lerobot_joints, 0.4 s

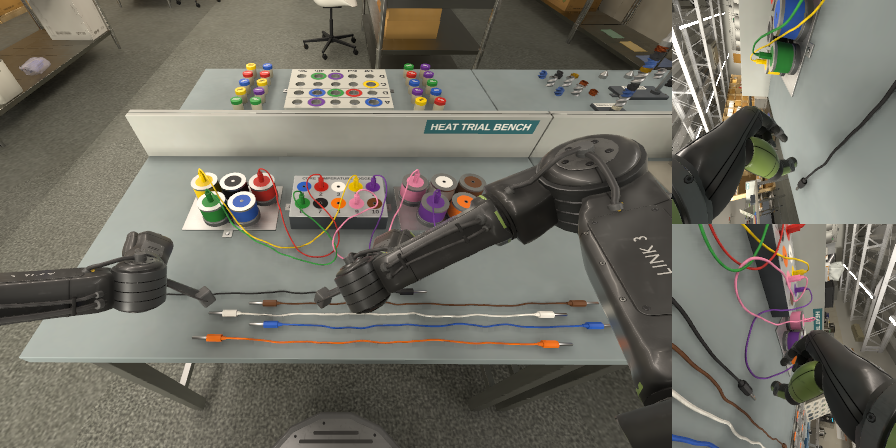R joints 87 15 -123 115 37 -107 92, 431 -145 62, 11 -65 -75, 99 8 8, 16, tips 15 25 125, 15 68 125, 7 44 75, -10 40 66, -21 39 60. L joints 80 66 -118 124 9 -84 66, 427 392 59, 8 66 -75, -100 4 -7, 16, tips 15 -25 125, 15 -68 125, 6 -43 74, -10 -40 66, -21 -39 60. Torso joints 426. Base. Head 0 50. Camera 100 2 590, 64 0 -77, 0 -100 0
{"right_j1.pos": 87.4, "right_j2.pos": 15.5, "right_j3.pos": -123.2, "right_j4.pos": 114.6, "right_j5.pos": 37.3, "right_j6.pos": -106.6, "right_j7.pos": 91.8, "right_grip.pos": 16, "right_thumb_x.pos": 14.8, "right_thumb_y.pos": 25.2, "right_thumb_z.pos": 124.6, "right_index_x.pos": 15.1, "right_index_y.pos": 68.2, "right_index_z.pos": 125.4, "right_middle_x.pos": 6.6, "right_middle_y.pos": 43.7, "right_middle_z.pos": 74.8, "right_ring_x.pos": -10.2, "right_ring_y.pos": 40.3, "right_ring_z.pos": 66.5, "right_little_x.pos": -20.9, "right_little_y.pos": 39.3, "right_little_z.pos": 59.6, "left_j1.pos": 80.4, "left_j2.pos": 66.5, "left_j3.pos": -117.9, "left_j4.pos": 123.8, "left_j5.pos": 9.3, "left_j6.pos": -83.9, "left_j7.pos": 66.3, "left_grip.pos": 16, "left_thumb_x.pos": 14.6, "left_thumb_y.pos": -25.0, "left_thumb_z.pos": 124.8, "left_index_x.pos": 15.0, "left_index_y.pos": -68.1, "left_index_z.pos": 125.5, "left_middle_x.pos": 6.3, "left_middle_y.pos": -43.4, "left_middle_z.pos": 74.4, "left_ring_x.pos": -10.0, "left_ring_y.pos": -40.3, "left_ring_z.pos": 66.3, "left_little_x.pos": -21.5, "left_little_y.pos": -39.1, "left_little_z.pos": 60.0, "t1.pos": 426.0, "forward.pos": 0.0, "left.pos": 0.0, "turn_left.pos": 0.0, "pan.pos": 0.0, "tilt.pos": 50.0}

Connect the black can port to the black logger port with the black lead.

{"right_j1.pos": 82.3, "right_j2.pos": 6.9, "right_j3.pos": -127.4, "right_j4.pos": 110.3, "right_j5.pos": 39.1, "right_j6.pos": -114.0, "right_j7.pos": 93.0, "right_grip.pos": 17, "right_thumb_x.pos": 14.7, "right_thumb_y.pos": 24.3, "right_thumb_z.pos": 124.7, "right_index_x.pos": 15.1, "right_index_y.pos": 68.8, "right_index_z.pos": 125.3, "right_middle_x.pos": 6.5, "right_middle_y.pos": 43.8, "right_middle_z.pos": 74.9, "right_ring_x.pos": -10.3, "right_ring_y.pos": 40.5, "right_ring_z.pos": 66.5, "right_little_x.pos": -21.2, "right_little_y.pos": 39.2, "right_little_z.pos": 59.2, "left_j1.pos": 75.8, "left_j2.pos": 73.2, "left_j3.pos": -122.5, "left_j4.pos": 120.2, "left_j5.pos": -3.4, "left_j6.pos": -80.9, "left_j7.pos": 64.7, "left_grip.pos": 17, "left_thumb_x.pos": 14.5, "left_thumb_y.pos": -25.1, "left_thumb_z.pos": 124.8, "left_index_x.pos": 14.6, "left_index_y.pos": -68.9, "left_index_z.pos": 125.4, "left_middle_x.pos": 6.2, "left_middle_y.pos": -43.3, "left_middle_z.pos": 74.6, "left_ring_x.pos": -10.5, "left_ring_y.pos": -40.0, "left_ring_z.pos": 66.3, "left_little_x.pos": -20.9, "left_little_y.pos": -38.8, "left_little_z.pos": 59.6, "t1.pos": 425.8, "forward.pos": 0.0, "left.pos": -0.1, "turn_left.pos": 0.0, "pan.pos": -0.1, "tilt.pos": 50.0}
